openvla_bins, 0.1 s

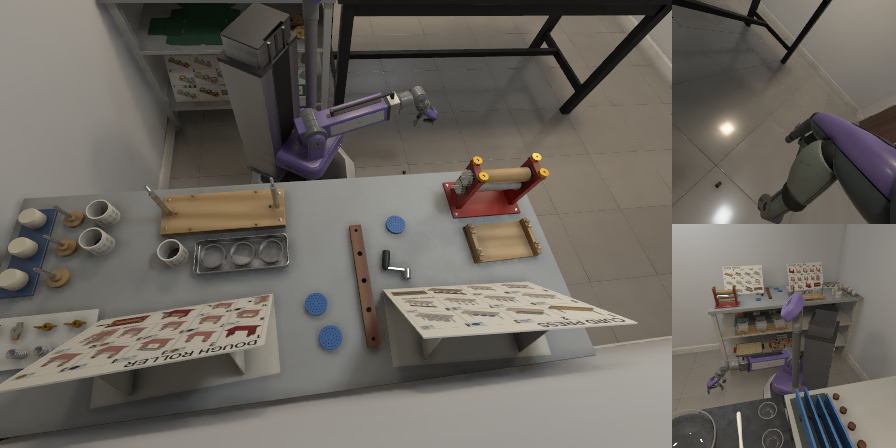R 464 -534 1660, -9 45 89, 96 -19 19, 50, tips 15 0 122, 16 95 121, 6 36 87, -9 32 78, -18 32 70. Base. Camera 1705, 7 -43 -90

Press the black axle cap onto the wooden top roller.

132 136 145 123 130 134 104 128 131 128 128 129 128 128 128 128 128 128 128 128 128 128 128 128 128
